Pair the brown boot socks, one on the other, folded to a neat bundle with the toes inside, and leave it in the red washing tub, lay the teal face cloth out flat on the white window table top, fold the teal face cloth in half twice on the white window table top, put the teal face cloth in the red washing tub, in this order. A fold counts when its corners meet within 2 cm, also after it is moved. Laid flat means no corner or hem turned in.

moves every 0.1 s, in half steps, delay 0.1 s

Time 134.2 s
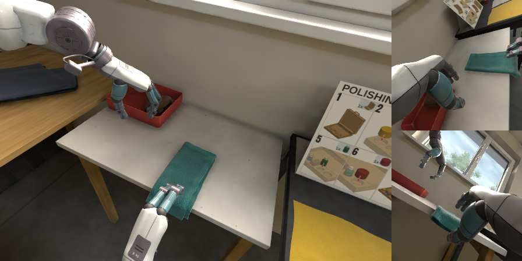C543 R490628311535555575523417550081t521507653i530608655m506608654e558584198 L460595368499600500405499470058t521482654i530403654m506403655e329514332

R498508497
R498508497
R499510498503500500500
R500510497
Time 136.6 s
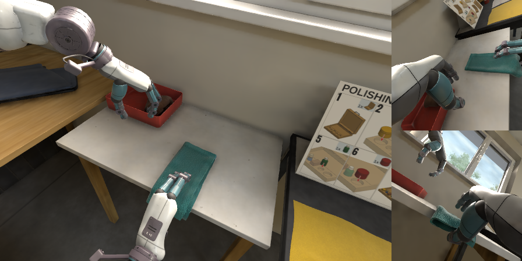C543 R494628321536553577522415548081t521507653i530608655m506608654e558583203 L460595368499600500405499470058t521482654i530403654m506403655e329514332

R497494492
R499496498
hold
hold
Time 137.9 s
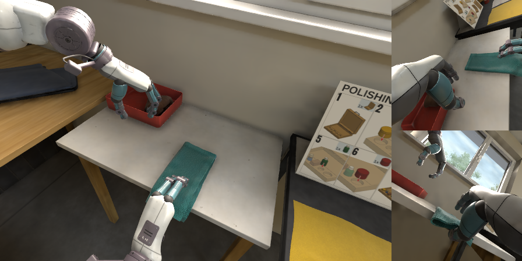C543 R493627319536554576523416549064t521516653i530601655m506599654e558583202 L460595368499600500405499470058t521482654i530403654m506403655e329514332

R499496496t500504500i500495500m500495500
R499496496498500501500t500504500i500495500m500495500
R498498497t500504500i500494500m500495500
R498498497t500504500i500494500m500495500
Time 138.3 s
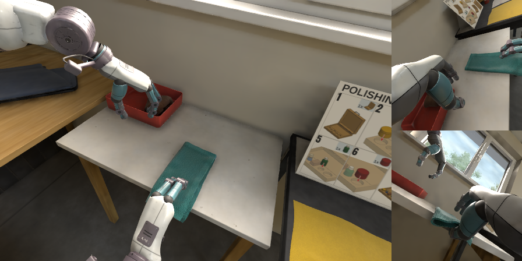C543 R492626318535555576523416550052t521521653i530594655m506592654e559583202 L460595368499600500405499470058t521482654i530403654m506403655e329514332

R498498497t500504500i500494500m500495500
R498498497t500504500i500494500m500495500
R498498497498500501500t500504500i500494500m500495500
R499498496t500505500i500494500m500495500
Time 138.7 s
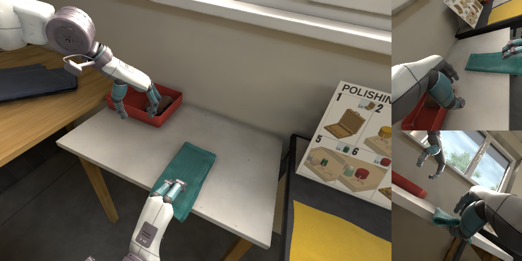C543 R492626317535555576523417550041t521525653i530586655m506586654e559583201 L460595368499600500405499470058t521482654i530403654m506403655e329514332

R499498496t500505500i500494500m500495500
R498498497t500505500i500494500m500495500
R498498497t500505500i500494500m500495500
R499498496497500500500t500505500i500494500m500495500
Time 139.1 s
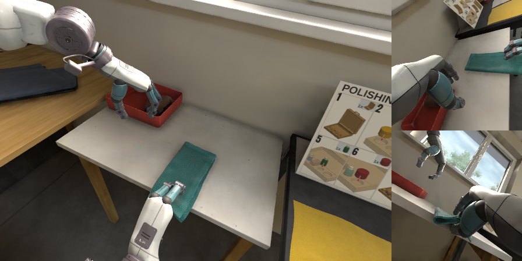C543 R492625316535556575524417550028t522531653i530579655m506580654e559583201 L460595368499600500405499470058t521482654i530403654m506403655e329514332

R498498494t500505500i500493500m500495500
R498496497t500505500i500493500m499495500
R498498497t500506500i500493500m499495500
R499498496498500501500t500506500i500493499m500495500
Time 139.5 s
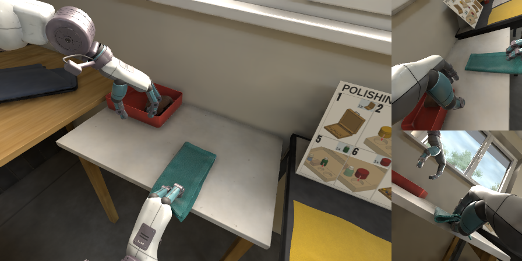C543 R491624315535557575524418552015t522537653i530570655m506573654e559582200 L460595368499600500405499470058t521482654i530403654m506403655e329514332

R498498494t500506500i500493499m500495500
R498496494t499506500i500494499m500495500
Rt499506499i500495499m500495500
Rt500508499m500495500
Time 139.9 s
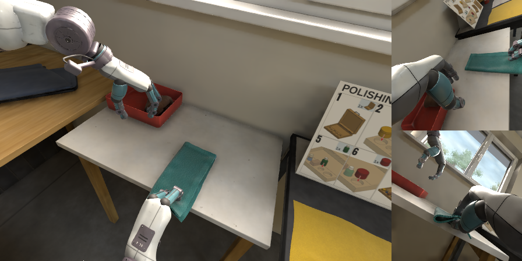C543 R491624314535557574524418552004t522542654i530565655m506567655e560582199 L460595368499600500405499470058t521482654i530403654m506403655e329514332

Rt500503499i500498499m500494499
Rt500509498i499494498m500498499
Rt501521493i499486495m501494497
Rt503532488i498479491m501491495
Rt503534486i498477490m501490495
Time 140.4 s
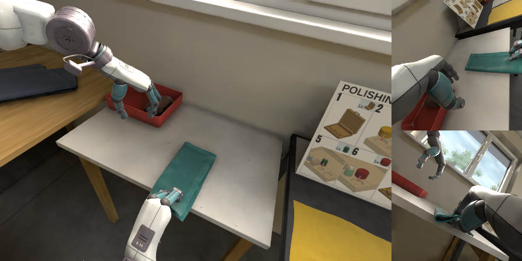C543 R491624314535557574524418552001t522543654i530565655m506564655e560582199 L460595368499600500405499470058t521482654i530403654m506403655e329514332

Rm501491495
Ri493482492
Rt504532487i495480491
Ri497479490
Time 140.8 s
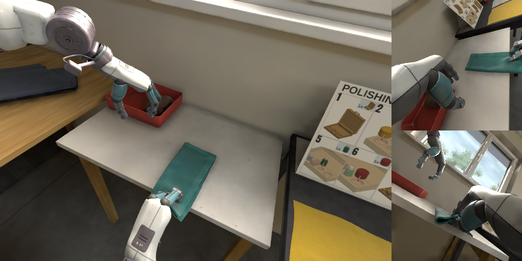C543 R491624314535557574524418552000t520545653i531563655m506563654e560582199 L460595368499600500405499470058t521482654i530403654m506403655e329514332

Ri500477490m501490495
Rt506533487
hold
hold
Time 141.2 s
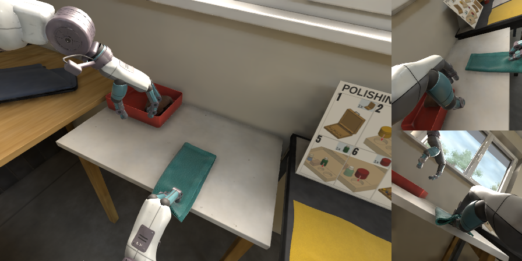C543 R491624314535557574524418552000t519545653i529563655m506563654e560582199 L460595368499600500405499470058t521482654i530403654m506403655e329514332

R500498500498500501500
R501486504492500503500
R503472508485500507500e517482509
R507458512476500511500e525472513
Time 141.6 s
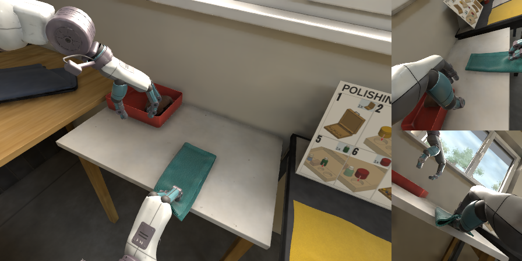C543 R491622315534561572525421555000t519545654i529563655m506563654e560582199 L460595368499600500405499470058t521482654i530403654m506403655e329514332

R509450515471500515500e527470515
R509452521469500516500e523470520
R511458524468500514500e521470527
R512460526468502514500e518468534
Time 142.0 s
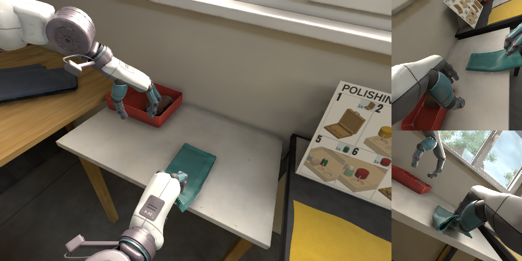C543 R492613318526578557533437570000t519545654i529563655m506563654e565576203 L460595368499600500405499470058t521482654i530403654m506403655e329514332

R512466529467502516500e517468538
R514468532467500516500e513468540
R516474533468500514500e513468543
R517478535468500514500
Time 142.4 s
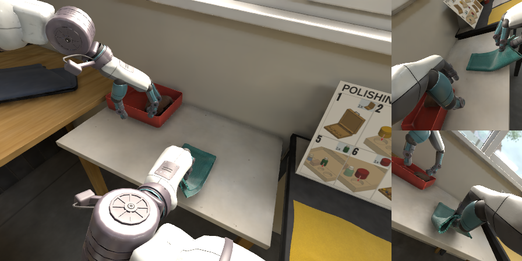C543 R495607323517592536539460583000t519545654i529563655m506563654e569569211 L460595368499600500405499470058t521482654i530403654m506403655e329514332

R517480538467502516500i500477490
R518486539467502516500
R519492541469500516500
R521496544469500516500e500472546
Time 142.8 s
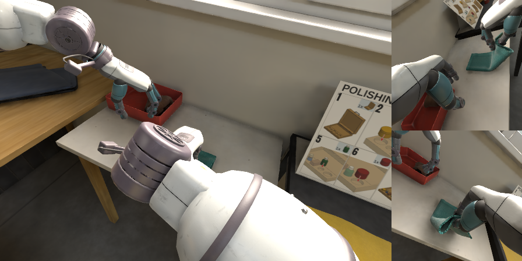C543 R498603330507599513543485589000t519544654i529562655m506563654e570563220 L460595368499600500405499470058t521482654i530403654m506403655e329514332

R521500544467502516500e495472552
R522506548467502516500e488478553
R524516550469502516500e482486549
R523526553471502515500e479492549
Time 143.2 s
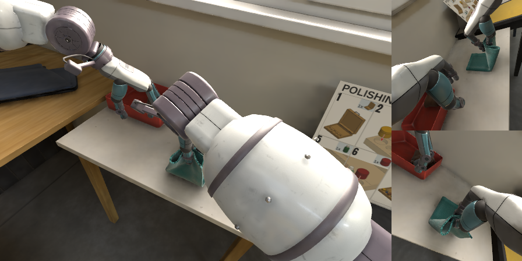C543 R503604340495599489544512589000t519544654i529562655m506563654e569558231 L460595368499600500405499470058t521482654i530403654m506403655e329514332

R524532550473502514500e474494548
R519528541479500512500e478496540
R512520529486500508500
R507514512
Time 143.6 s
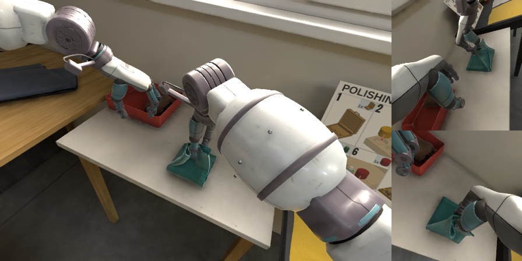C543 R507610349486595471542533585000t519544654i529562655m506563654e564556241 L460595369499600500405499470058t521482654i530403654m506403655e329514332

R504500505498500501500
R502498499500500500500
hold
hold
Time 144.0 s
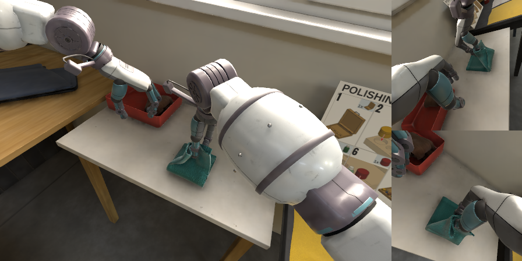C543 R507611349485594469542535584000t519544654i529562655m506563654e563557243 L460595368499600500405499470058t521482654i530403654m506403655e329514332

hold
hold
R502508509496508495500 L485500504500498500500
R506516518493514488500 L471500505500494500500
R506522524489518483500 L459500509500492500500
